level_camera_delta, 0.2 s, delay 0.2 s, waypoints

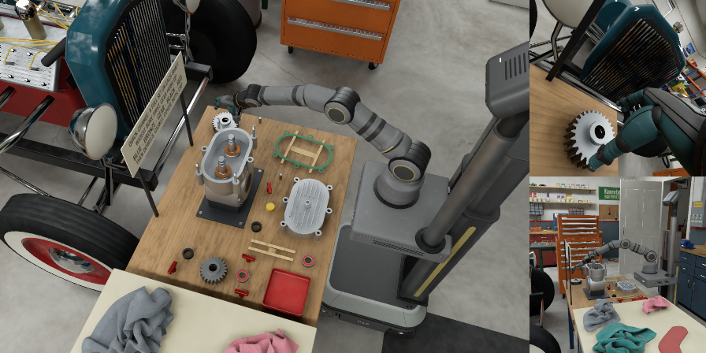R -134 1210 1106, -10 99 10, -77 -14 62, 81, tips 13 -9 104, 20 87 105, 6 88 105. Base. Camera 2028, 1 83 56, 100 -1 0

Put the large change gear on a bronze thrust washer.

R498532509501518503500t500501501i500500500m500500500 B500500500
